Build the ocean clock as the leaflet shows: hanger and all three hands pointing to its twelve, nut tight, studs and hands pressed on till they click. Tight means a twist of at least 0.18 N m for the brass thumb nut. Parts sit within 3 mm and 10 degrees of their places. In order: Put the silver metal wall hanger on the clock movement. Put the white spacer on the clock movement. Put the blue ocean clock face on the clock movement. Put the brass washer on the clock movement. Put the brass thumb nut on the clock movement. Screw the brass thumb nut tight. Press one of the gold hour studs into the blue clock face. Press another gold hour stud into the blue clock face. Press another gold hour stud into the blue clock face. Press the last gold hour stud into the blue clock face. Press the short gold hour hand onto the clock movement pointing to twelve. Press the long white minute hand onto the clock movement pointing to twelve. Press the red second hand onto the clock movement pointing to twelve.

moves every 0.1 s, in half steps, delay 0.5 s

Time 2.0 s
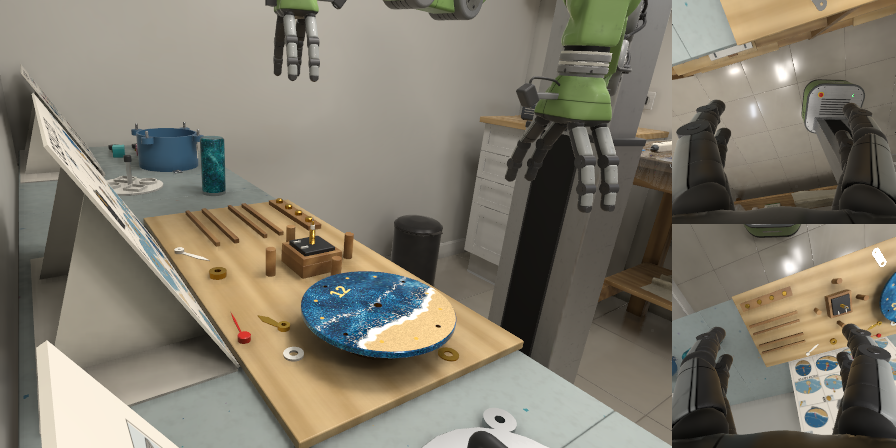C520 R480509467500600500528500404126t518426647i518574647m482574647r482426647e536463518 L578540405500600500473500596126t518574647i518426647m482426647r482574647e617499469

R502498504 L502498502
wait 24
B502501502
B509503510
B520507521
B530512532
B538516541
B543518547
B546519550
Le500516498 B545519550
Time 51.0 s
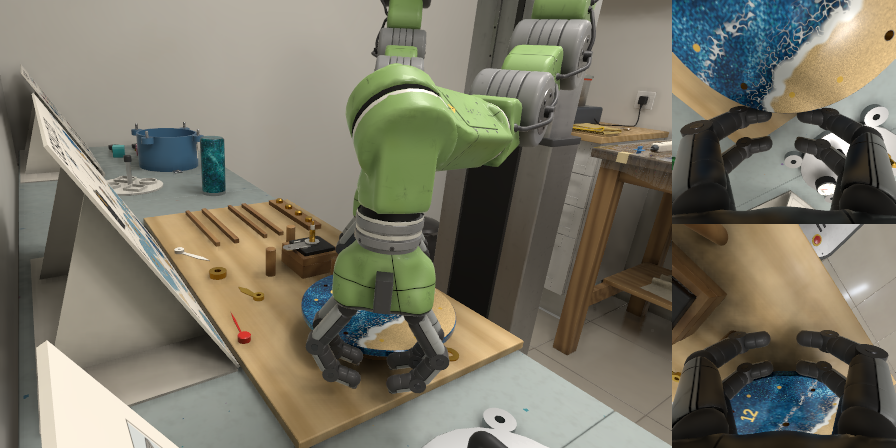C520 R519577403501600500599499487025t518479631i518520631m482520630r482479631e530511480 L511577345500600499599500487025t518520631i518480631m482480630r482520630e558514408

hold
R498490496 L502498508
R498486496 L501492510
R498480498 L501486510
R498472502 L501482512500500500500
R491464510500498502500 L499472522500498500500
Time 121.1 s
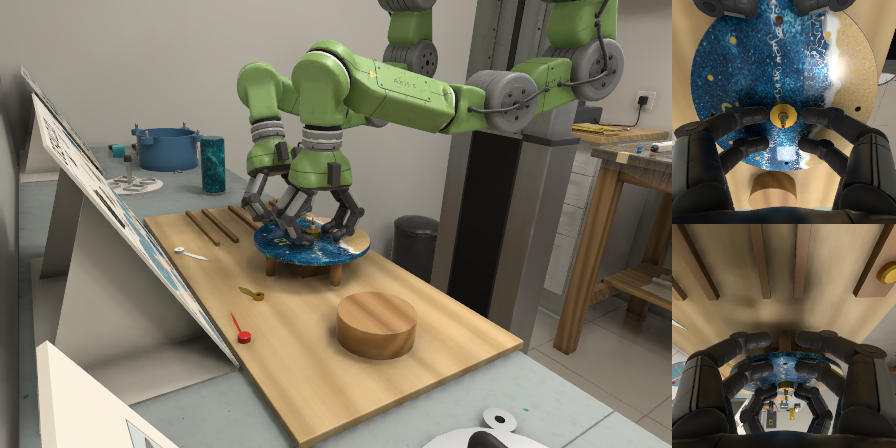C520 R479573443523590464584500554023t518480631i518519630m482519630r482480630e519526519 L495571419500600500580500559031t519524630i518477630m482477630r482523630e567515445

Lt500496497i500509495m500507496r500493496
Lt500489494i500518490m500515491r500485491
Lt499486493i500522487m500520488r500481488
Lm500513492r500487492
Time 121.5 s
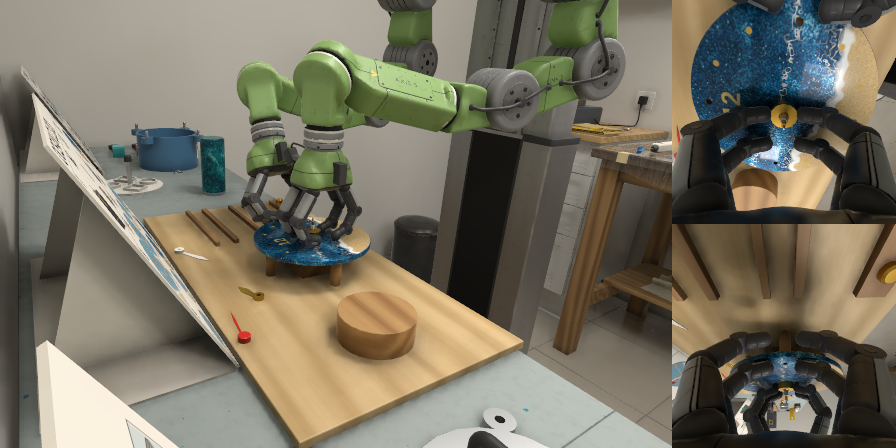C520 R479573443523590464584500554023t518480631i518519630m482519630r482480630e519526519 L495571419500600500577500564026t519521631i518479631m482482630r482517630e567514445

Lt500486494i500522489m500508498r500492497
Lt501487494i500520490m500506499r500493498
Lt501489495i500518491m500504500r500495499
Rr500499501 Lt500491496i500515493m500501500r500498500
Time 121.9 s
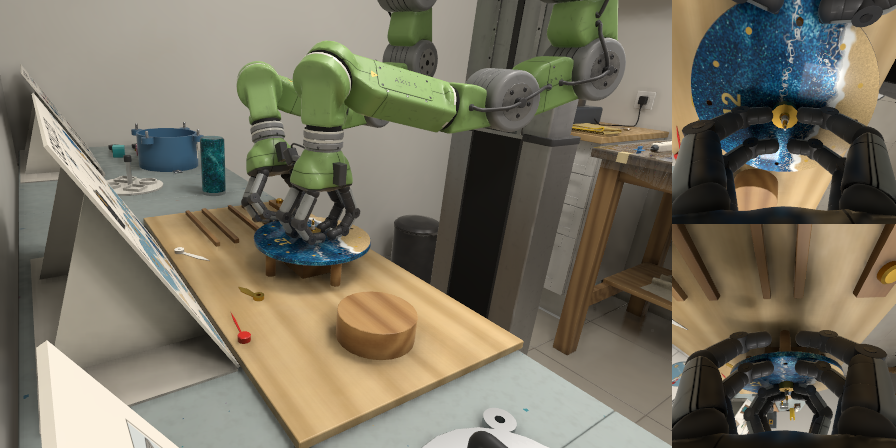C520 R479573443523590464584500554023t518480631i518519630m482519630r482480630e519526519 L495571419500600500577500564022t519519629i518482629m482493623r482506624e567514445

Rr500499502 L502500502500504502500t499494497i500511495m500498502r500501501
L498500500500526500500t499495498i500509497m500496503r500503502
L494500496500554500500t500497498i500507497m500495502r500505502
Rm500503502 L490500495500580500500t500498499i500506498m500495502r500505502
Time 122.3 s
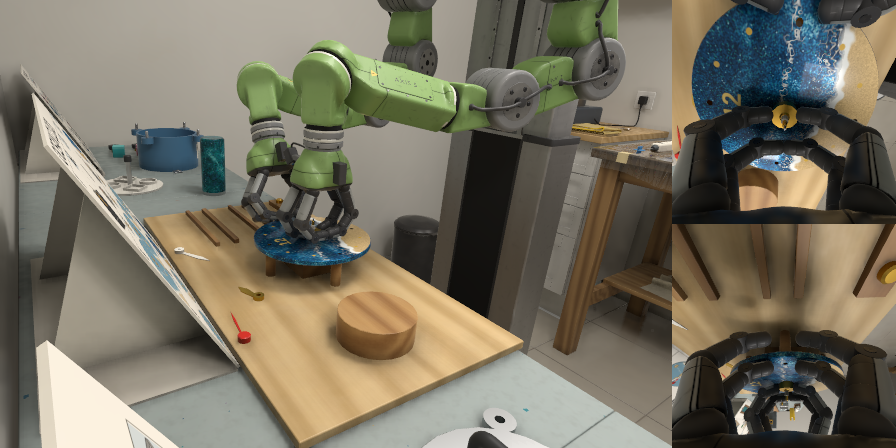C520 R479573443523590464584500554023t518480631i518519630m482519630r482480630e519526519 L495571419500600500577500564021t519519630i518482630m482494625r482506626e567514445

L488500497500596500500i500505498m500495502r500505502
L486500499500600500500i500504499
Re500500500 L486500503500600500500e482518495
L486500505500602500500i500506498m500501500r500499500
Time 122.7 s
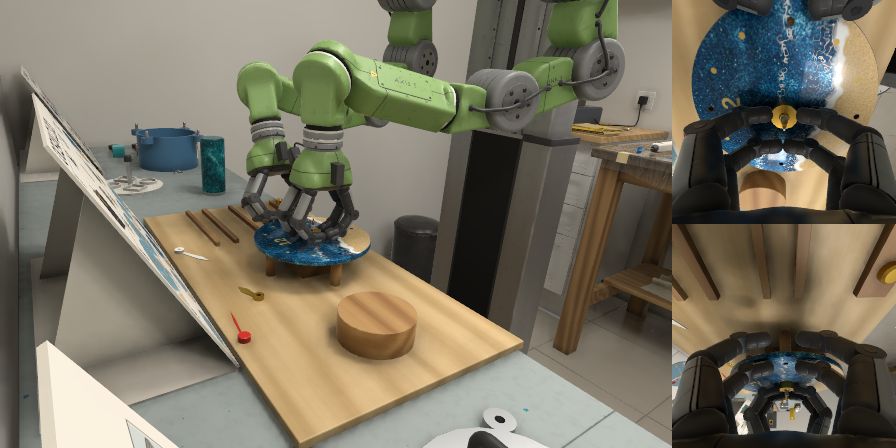C520 R479573443523590464584500554023t518480631i518519630m482520631r482481631e519526519 L494571419500600500588500547022t518519630i518482631m482490628r482508627e567515445

L488498507500602500500t500495498i500507497m500503499r500498499
Rm500502502 L489498509500602500500i500509496m500504498r500497498
L489500511500600502500r500497498
L491498512500586502500t500495498r500498499
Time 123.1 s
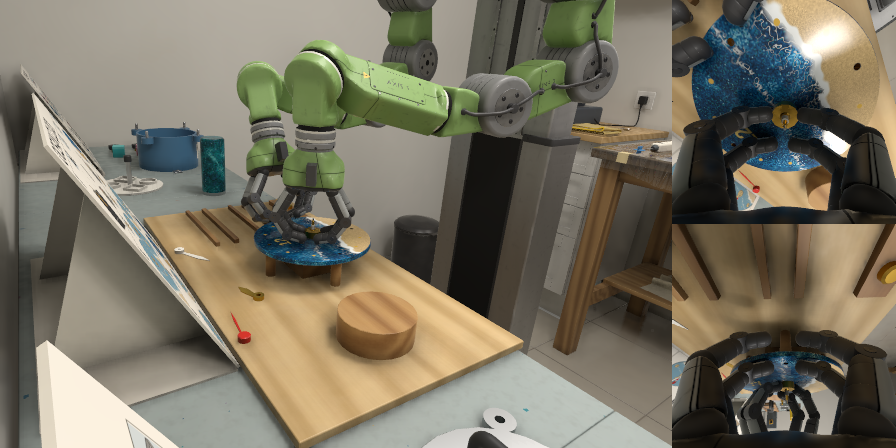C520 R479573443523590464584500554023t518480631i518519630m482520631r482481631e519526519 L491571418500600500597500475022t518520631i518481631m482486630r482513629e563518444

L493498510500568500500i500507497
L496498506500540500500
Rr500498500 Lm500499501r500501501
Rm500502501 Lt500496498i499506498m500498501r500502501
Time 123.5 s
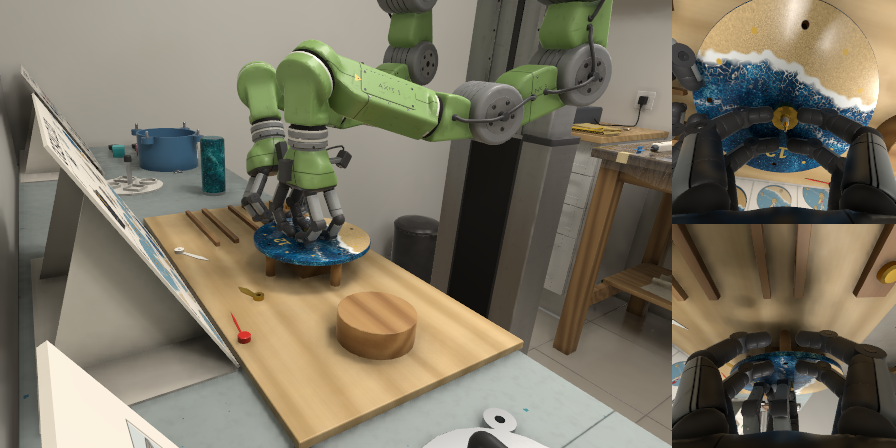C520 R479573443523591464584500554023t518480631i518519630m482520631r482481631e519526519 L489571421500600500545500411021t518519630i518483631m482489628r482510628e561520444

Li499505498
Rr500499501 Lm500498501r500502501
Lt500497499i499504498
Li499505498
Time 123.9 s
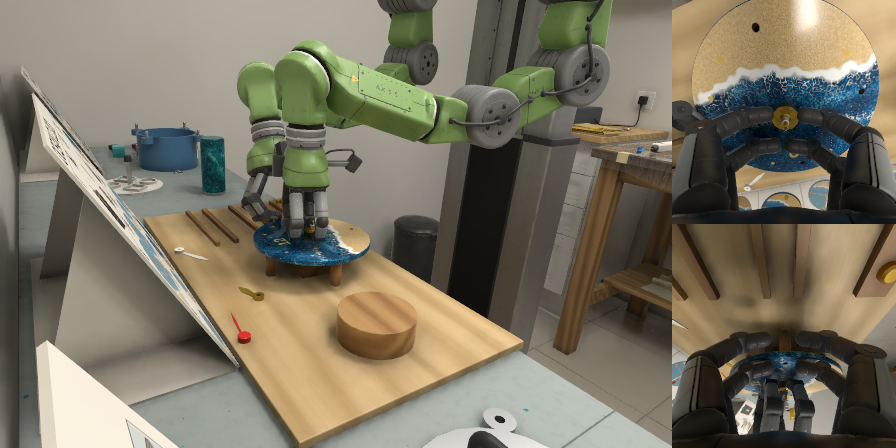C520 R479573443523590464584500554023t518480631i518519630m482520631r482480631e519526519 L488571422500600500522500402021t519519631i518482631m482489628r482510628e561521444

Li499505498
L498498500500502500500i499506498
L498498502500516500500t500496498m500500499
Rm500502502 L498500502500530500500i499506497m500501499r500499499
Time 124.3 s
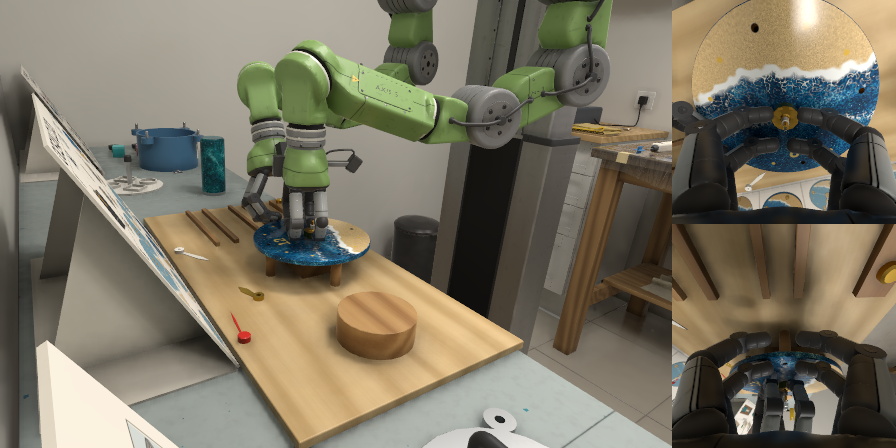C520 R479573443523591464584500554023t518480631i518519630m482520630r482480630e519526519 L488571422500600500522500403021t519519631i518482631m482487629r482511629e561521444

L500500504500538502500i499506497
L502498504500536500500i499506497
L502500502500522500500t500495498i499508497m500501500r500499500
L502500500
L502498500500502500500i499509497r500499500
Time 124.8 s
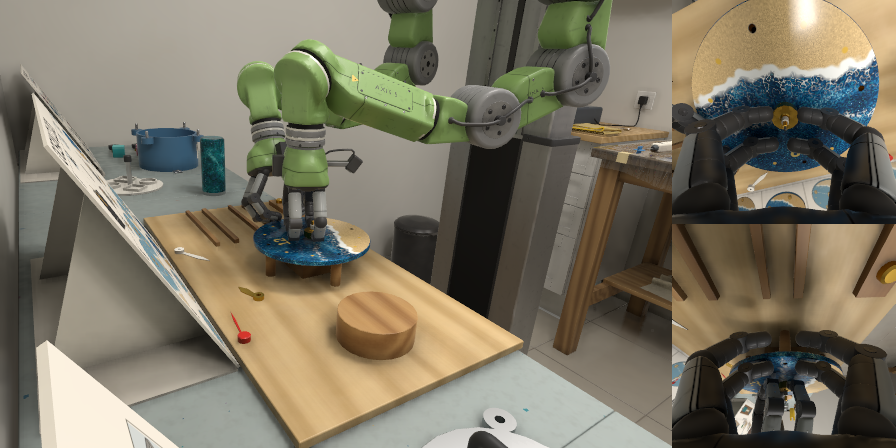C520 R479573443523590464584500554023t518480631i518519630m482520630r482481630e519526519 L488571422500600500510500401022t519520631i518482631m482487628r482512629e560522444

Li499508497
hold
Lt500497498m500499500r500501500
Lt500497499i499507497
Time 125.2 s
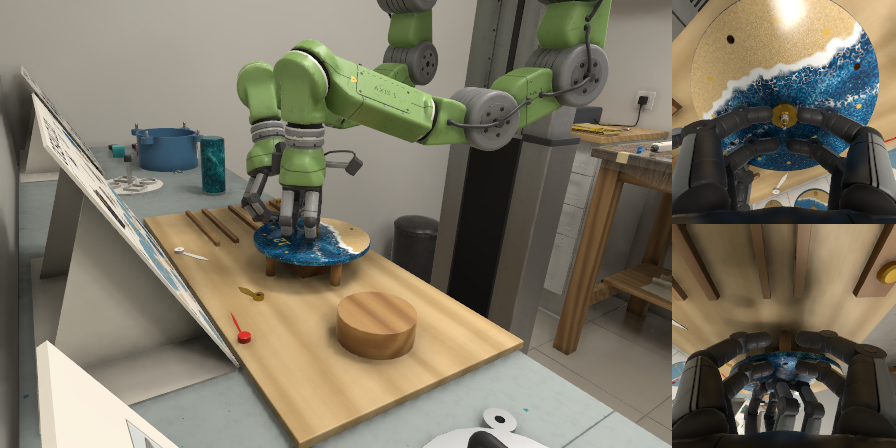C520 R479573443523590464584500554023t518480631i518519630m482520631r482481631e519526519 L488571423500600500493500400022t519519630i518481631m482488628r482511628e561522445

Li499506497m500498501r500502501
Rm500501501
Lt500495498i499509496m500501500r500499500
Lt500491495i499515492m500509495r500492495
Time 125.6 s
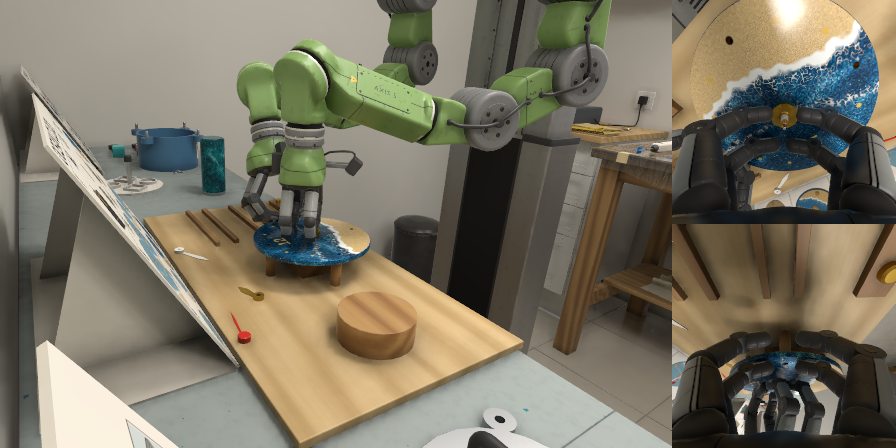C520 R479573443523590464584500554023t518480631i518519630m482520631r482481631e519526519 L488571423500600500493500400022t519519631i518481631m482488628r482510628e561522445

Lt500486492i499523486m500516490r500485490
Lt499485491i499524485m500515490r500485490
Lt499483491i499526485m500512494r500488494
Li499526485
L502498500i499526485
Li499526485
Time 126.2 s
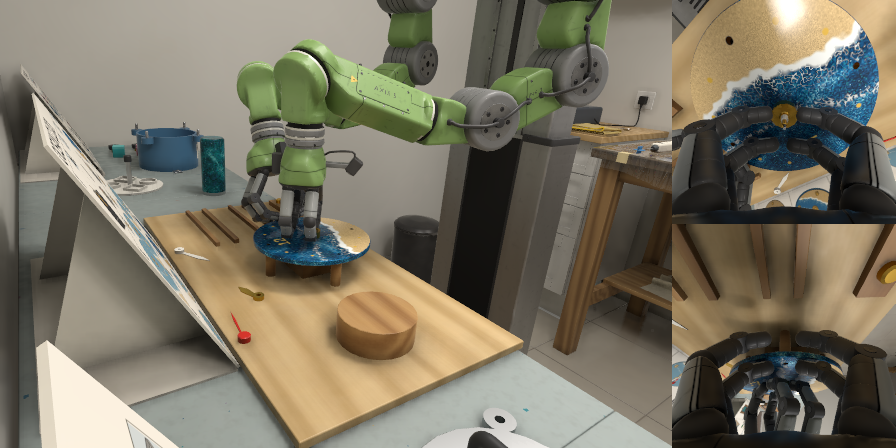C520 R479573443523590464584500554023t518480631i518519630m482520631r482481631e519526519 L488571423500600500493500400021t519518630i518482631m482492626r482507626e561522445

hold
Rm500500502
hold
L502500500500504500500
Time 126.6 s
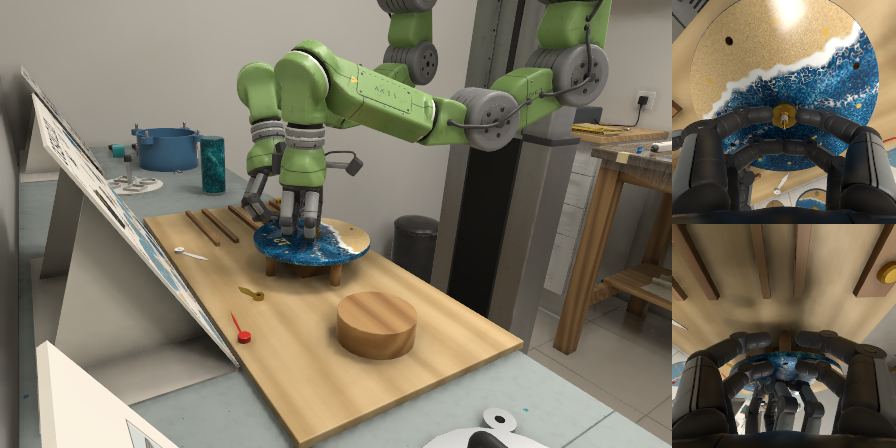C520 R479573443523590464584500554023t518480631i518519630m482520631r482481631e519526519 L488571423500600500493500400020t518518631i518482631m482494626r482505626e561522445

L502500504500524500500i499526485m500512492r500488492
Rr500499501 L502500506500544500500i499526485
L504500508500554500500i499526485
Rm500501501 L506500508500552500500i499526484
